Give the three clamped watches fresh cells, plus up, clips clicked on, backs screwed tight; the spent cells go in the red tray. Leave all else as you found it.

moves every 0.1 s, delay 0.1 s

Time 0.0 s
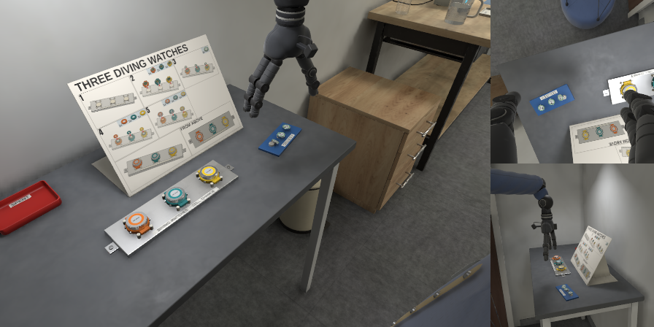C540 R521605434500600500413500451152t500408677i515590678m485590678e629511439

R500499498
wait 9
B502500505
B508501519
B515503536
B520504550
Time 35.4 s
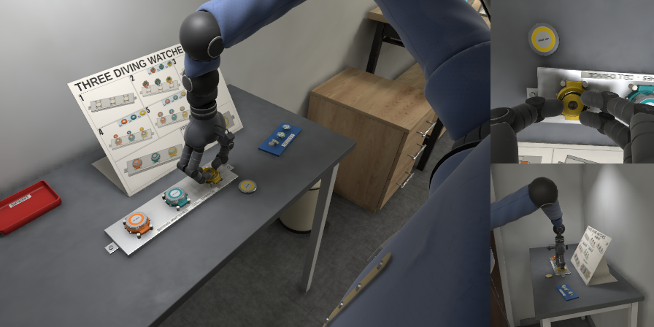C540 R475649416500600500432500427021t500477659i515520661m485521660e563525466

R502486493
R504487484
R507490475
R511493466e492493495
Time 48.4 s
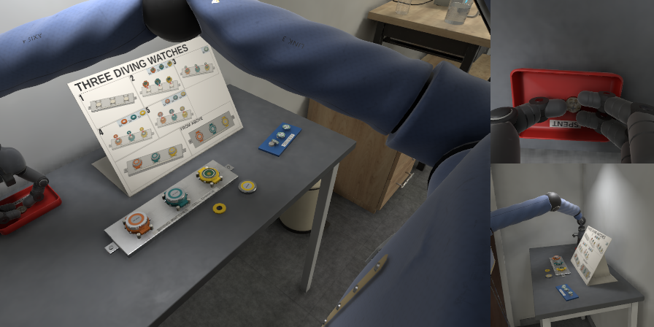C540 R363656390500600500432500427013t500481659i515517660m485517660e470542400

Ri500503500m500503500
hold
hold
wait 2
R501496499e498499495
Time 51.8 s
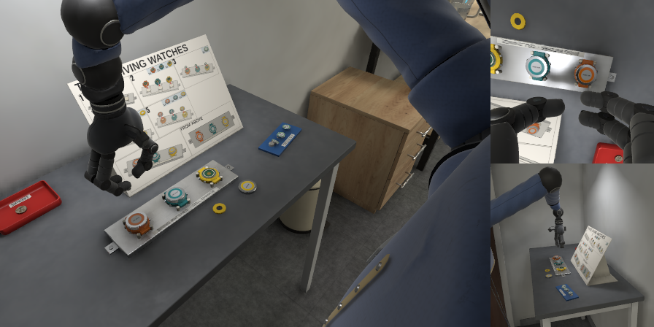C540 R440629390499600500440499420019t500478659i515520660m485520660e531511448

R540498535e545501523
R540499536501499499500e547503522
R541499537e548505521
R541499537500498499500e549505519
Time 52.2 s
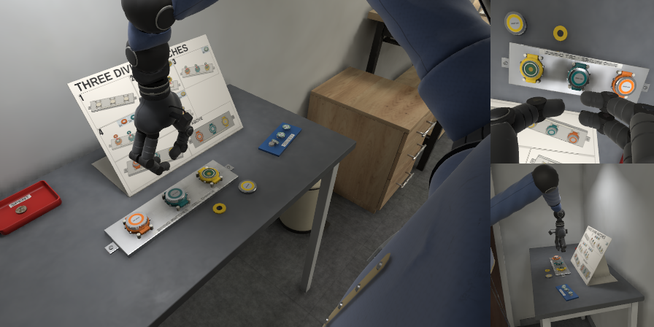C540 R457629406499600500442500419019t500478659i515520660m485520660e552512458

R541499537e550495512
R541498536e550489506
R541498535501499499500e550495507
R540499535e550505510
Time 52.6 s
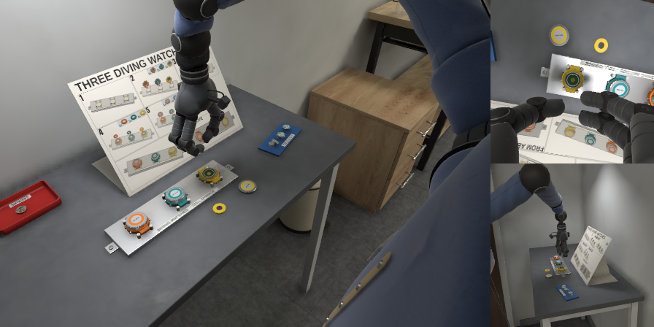C540 R475629422500600499443499418019t500478659i515520660m485520660e574510462

R541499537501499499500e552510510
R541498537e552510508
R542499537501499499500e553512507
R541498536501498499500e551513505
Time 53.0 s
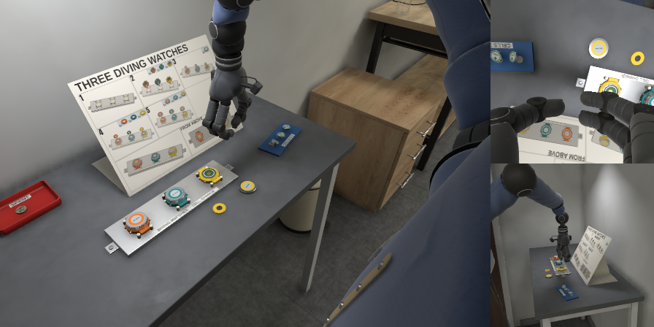C540 R493629439500600500444500417019t500478659i515520660m485520660e597514465

R540498536e549516504
R540499536501499499500e549516502
R540499536e546517500
R535499531501499499500e539513498
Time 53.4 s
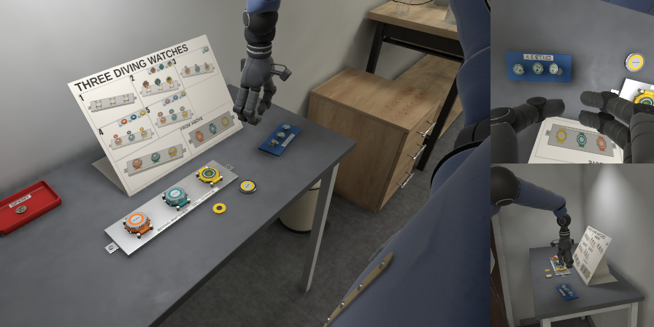C540 R511629455500600500446499416019t500478659i515520660m485520660e619521465

R528498525501499499500
R519498517501499499500
R512498510
hold
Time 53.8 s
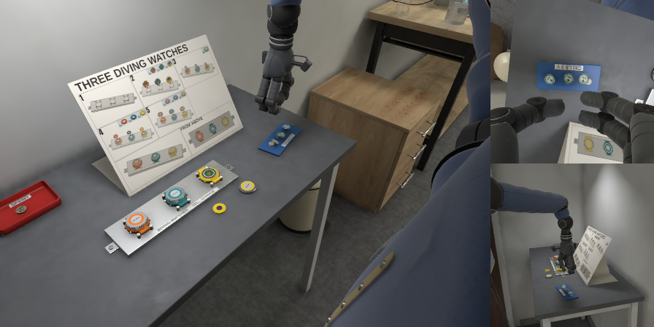C540 R521629465500600500447500415019t500478659i515520660m485520660e629524464

hold
hold
hold
hold
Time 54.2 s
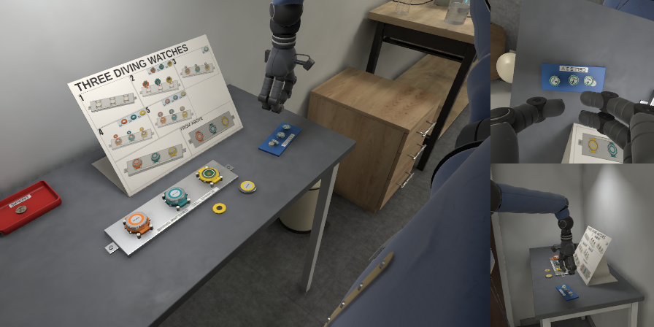C540 R522629465500600500447500415019t500478659i515520660m485520660e628524464

R500498499
hold
R499498499
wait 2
R504503501
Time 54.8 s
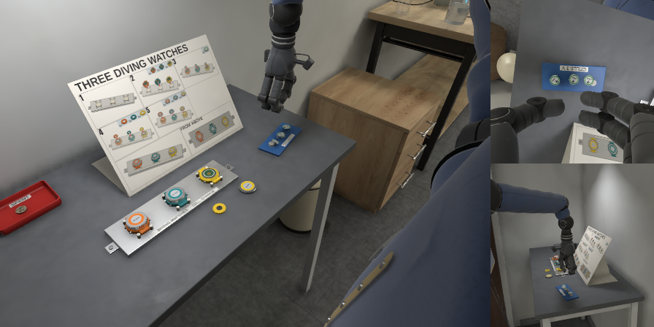C540 R522629465500600500447500415019t500478659i515520660m485520660e628524464

R508509505
R514518511
R517526514e516519502
R516531513e514521503
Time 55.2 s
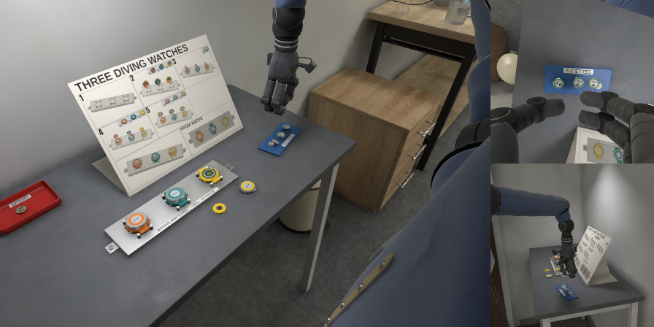C540 R526635469501600500447500415019t500478659i515520660m485520660e633530465

R512532509e510518503
R506525504
R502517501
R500507499
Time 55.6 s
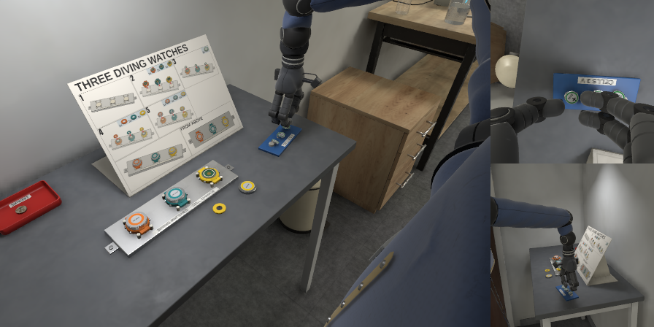C540 R530648473501600500447500415019t500478659i515520660m485520660e634535466

hold
R500498498
hold
R500499499500499500500t500499500i500501500m500501500
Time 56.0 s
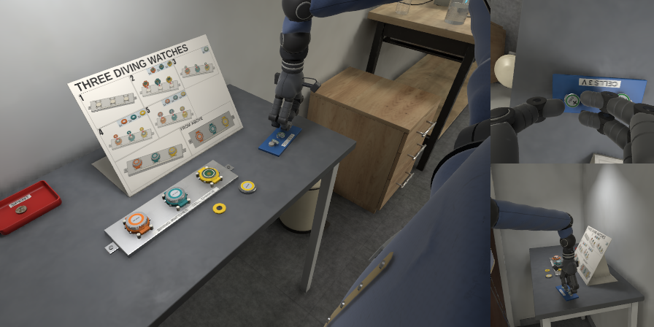C540 R531649473500600500447500415019t500478659i515520660m485520660e634535466

R500503499500495500500
R500507499500492500500
R500508499500493500500i500501500m500501500
R500506499
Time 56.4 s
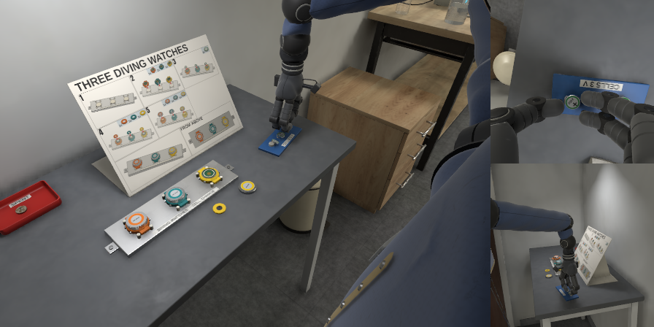C540 R531652473501600500454500411021t500477659i515521660m485521660e634536467

hold
hold
hold
Rt500505500i500495500m500495500
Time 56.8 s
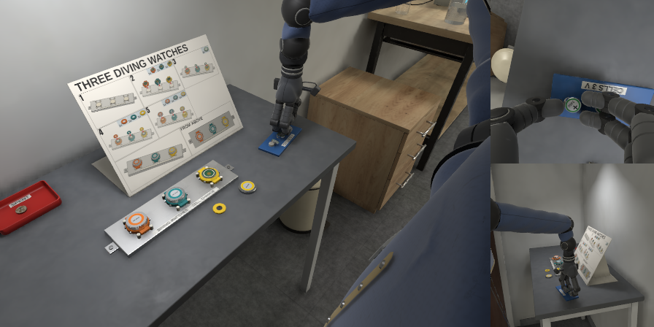C540 R531653473500600500455500410022t500477659i515521660m485522660e634537467

hold
Rt500505500i500495500m500495500
Rt500504500i500495500m500495500
Rt500498500i500499500m500499500
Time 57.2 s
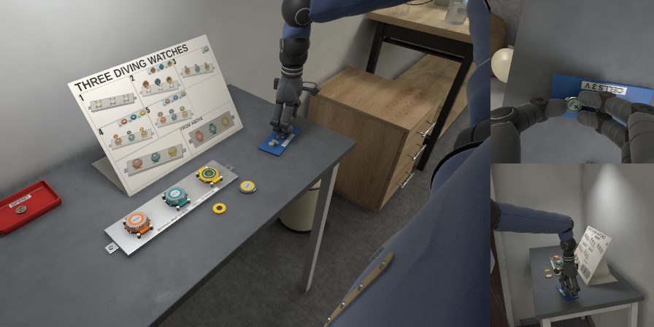C540 R531653473500600500455500411013t500482659i515517661m485517661e634537467

Rt500500498i500498498m500498498
Rt500503497i500497498m500497498
Rt500504497i500497498m500497498
hold
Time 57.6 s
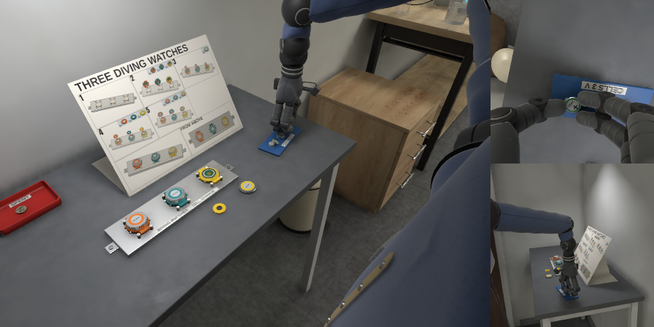C540 R531653473500600500455500411013t500481658i515516660m485516660e634537467

Rt500505498i500496499m500496499
hold
Rm500496498
Ri500496498
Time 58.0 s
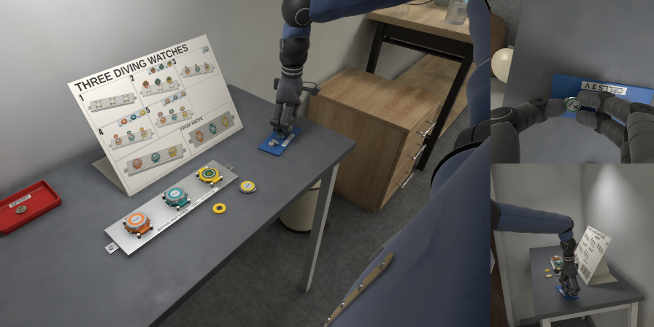C540 R531653473500600500455500411013t500481659i515516661m485516661e634537467

R500497498
R500495498
R500490499
R500485499500501500500
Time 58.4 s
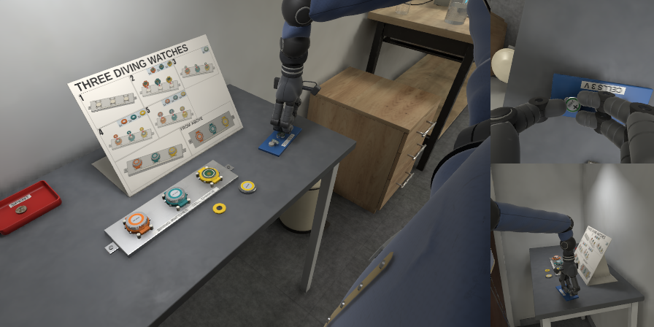C540 R531651473500600500455500411013t500481659i515516660m485516660e634536467

R498480497500502500500e502494498
R496477494500503500500e500490497
R492477490500504500500
R488482486500504500500
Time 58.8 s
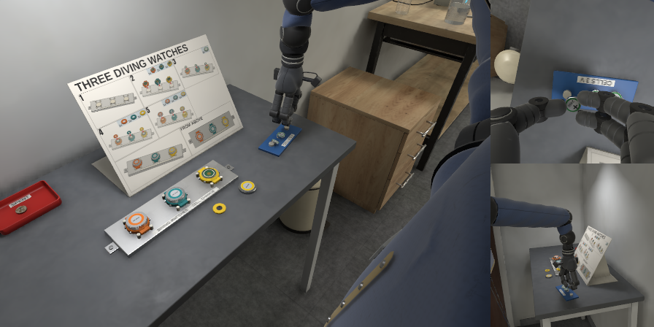C540 R529643471500600500452500413013t500481659i515516660m485516660e634532466

R482488481500503500500
R476493474500503500500
R470496468500503500500e468487504
R466498463500504500500e460484503
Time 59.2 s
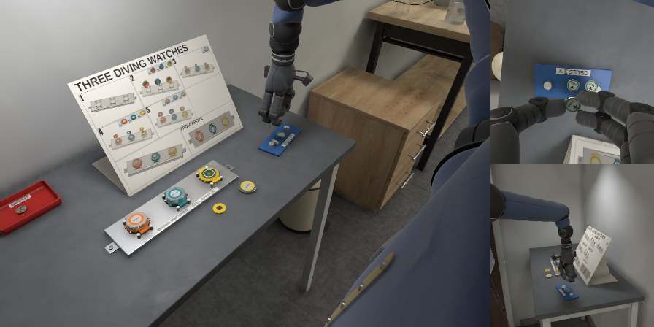C540 R519640461500600501447501415013t500481659i515516660m485516660e623527467

R463499460500504500500e457486503
R463499460499503500500e456489502
R462498459499503501500e455490501
R463498460499503501500e455491499
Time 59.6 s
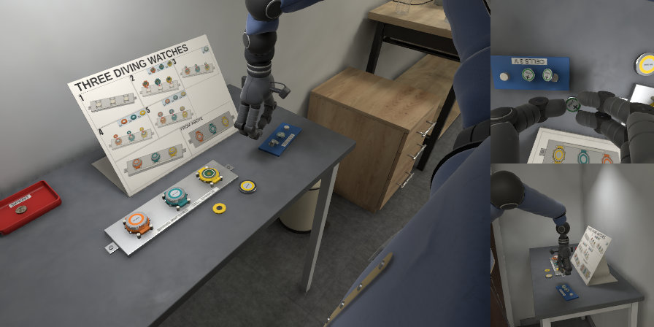C540 R503640445501600501443501418013t500481659i515516660m485516660e603520467

R462498459499503501500e453493498
R462498460500504501500e452494496
R463499461500504501500e454497496
R466499463499503501500e457497494
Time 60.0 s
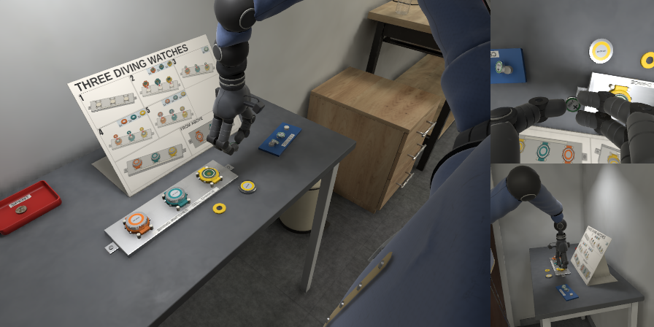C540 R486640428501600501438501421013t500481659i515516660m485516660e580515465

R471501469499503500500
R477504476499503501500
R484510482499503501500
R491513488500503501500
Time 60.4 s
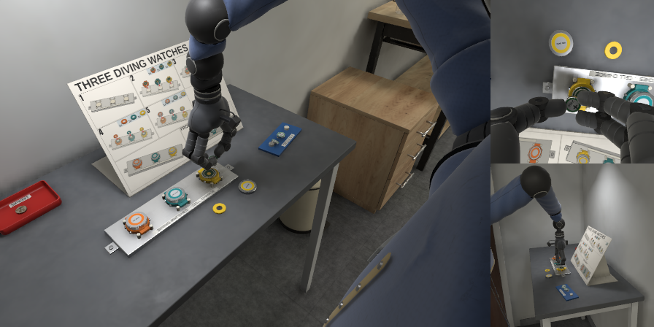C540 R476643418501600500435500424013t500481659i515516660m485516660e566516463

R495513493500503500500
R498510496500503500500
R499506498
hold
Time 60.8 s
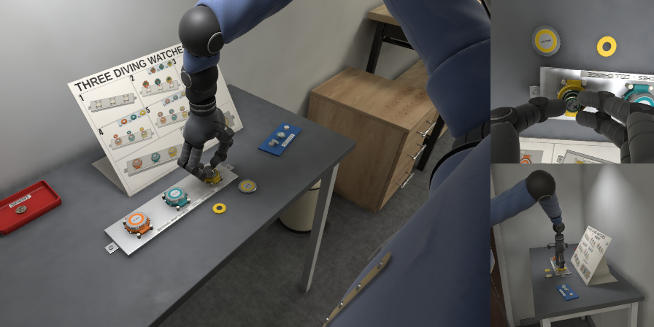C540 R475648416501600500432501427013t500481659i515516660m485516660e562519464

R500499499500500501500
hold
hold
R499502499e500500500
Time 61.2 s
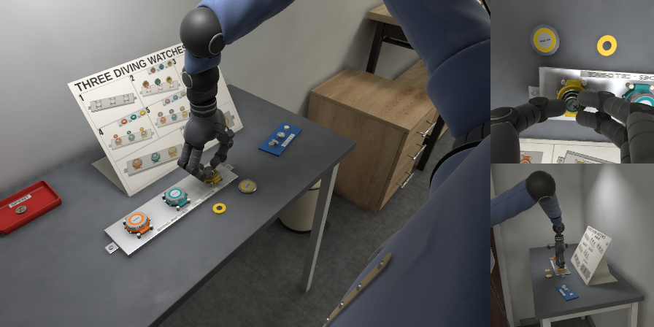C540 R475648416500600500432500427013t500481659i515516660m485516660e562519464

R499504499
R499504498
R500503499
R500501499
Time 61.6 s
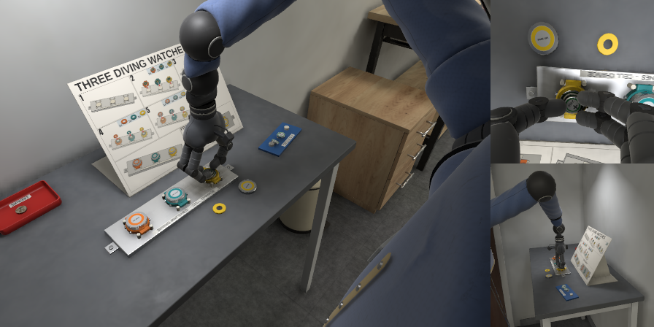C540 R474650416500600500432500427013t500481659i515516660m485516660e561519464

hold
R500499498
R500499497
R501500498
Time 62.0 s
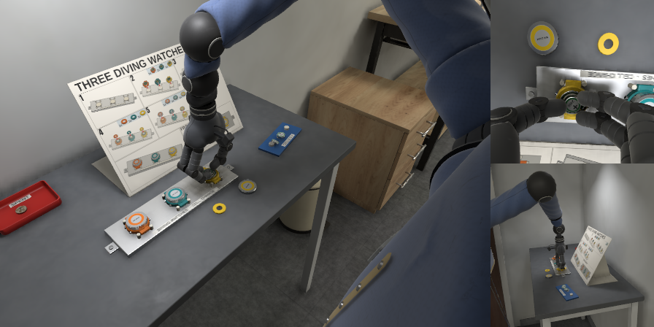C540 R474650416500600500432500427013t500481659i515516660m485516660e561519464

R502500498
R502499499
R501499500
R499499500
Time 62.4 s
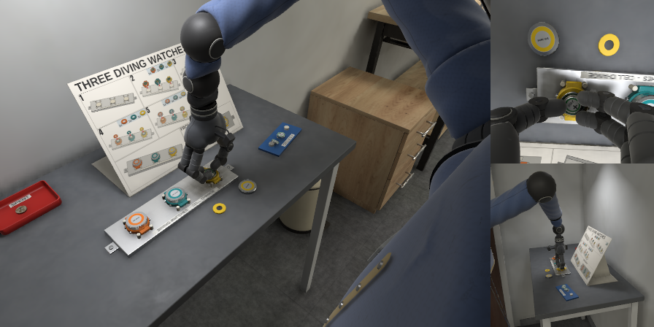C540 R475650416500600500432500427013t500481659i515516660m485516660e562520464

R499499500
R499499499
hold
R500499498t500505497m500497499
hold
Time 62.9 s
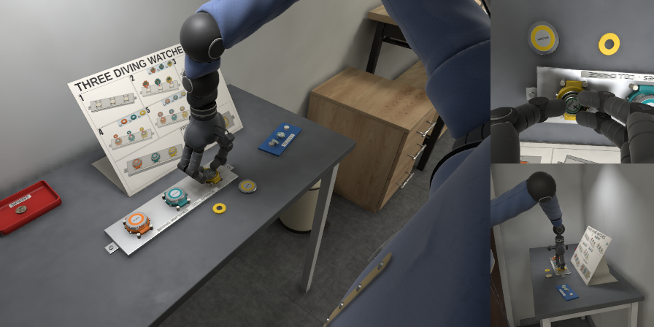C540 R474650416500600500432500427013t500481659i515516660m485516660e561520464

hold
hold
Rt500504497i500497498m500498499
Rt500501499i500499499m500499499
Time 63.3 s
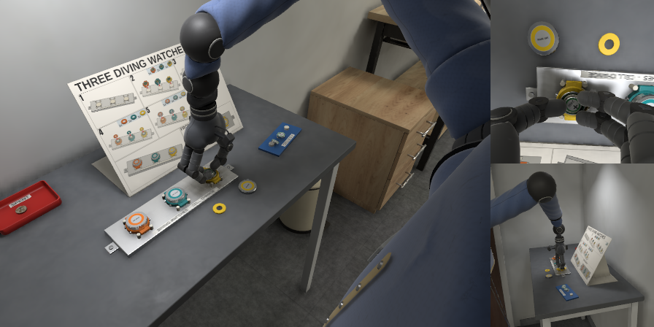C540 R474650416500600500432500427013t500481659i515516660m485516660e561520464

Rt500499500i500501500m500501500
R500499499t500497500i500502500m500502500
Rt500496500i500504500m500504500
Ri500505500m500505500
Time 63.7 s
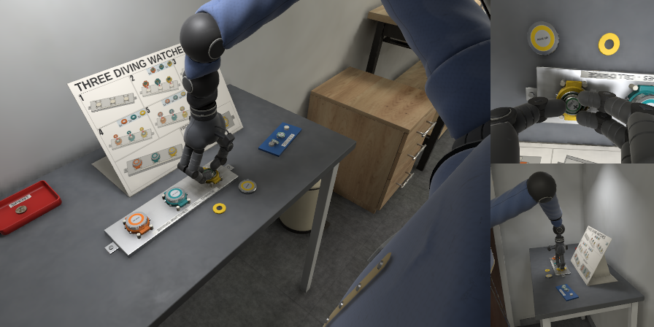C540 R474650416500600500432500427017t500479659i515518660m485518660e561520464

hold
hold
hold
hold
R500496498t500497500i500504500m500503500
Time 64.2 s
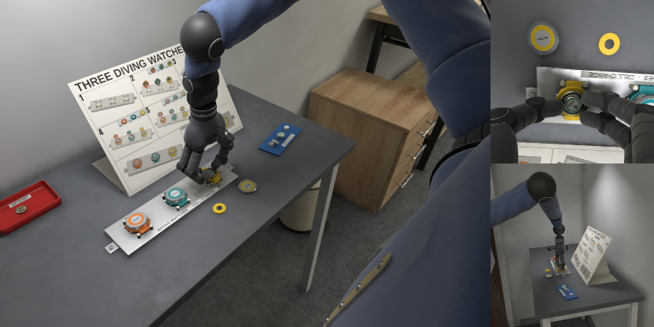C540 R474650416500600500432500427022t500477659i515521660m485522660e561520464

R500492498t500495500i500505500m500505500
R501487496
R502484492
R505486482
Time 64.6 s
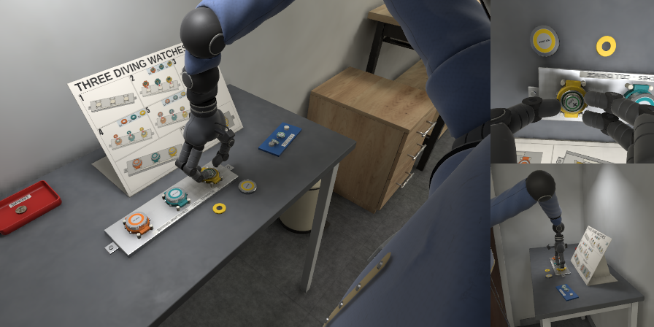C540 R475646415500600500432500427031t500472658i515526660m485526660e563518463

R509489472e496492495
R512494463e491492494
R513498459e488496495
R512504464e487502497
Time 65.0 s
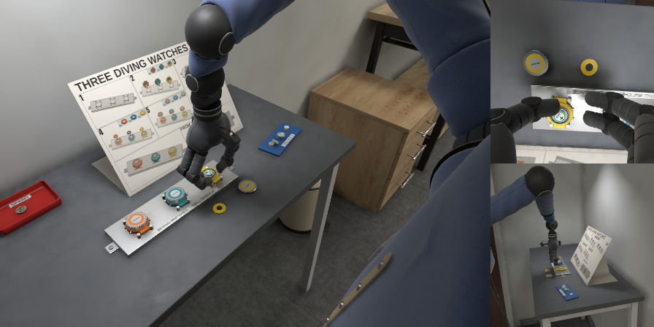C540 R479643401500600501432500427032t500472659i515526660m485527660e559514461

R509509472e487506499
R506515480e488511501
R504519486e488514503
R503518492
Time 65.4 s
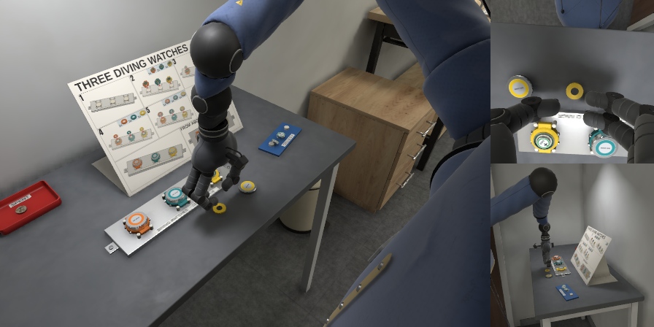C540 R482651392500600500432500427032t500472659i515526660m485527660e552517460

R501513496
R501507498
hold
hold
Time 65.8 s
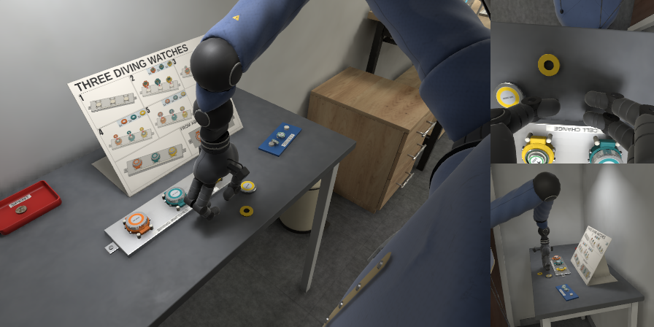C540 R483654391500600500432500427032t500472659i515526660m485527660e550520461

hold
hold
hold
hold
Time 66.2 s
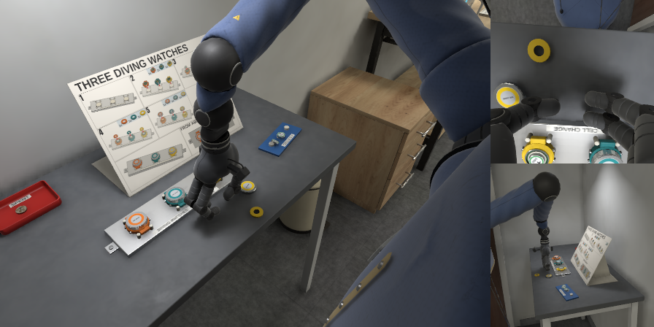C540 R483654391500600500432500427032t500472659i515526660m485527660e550520461

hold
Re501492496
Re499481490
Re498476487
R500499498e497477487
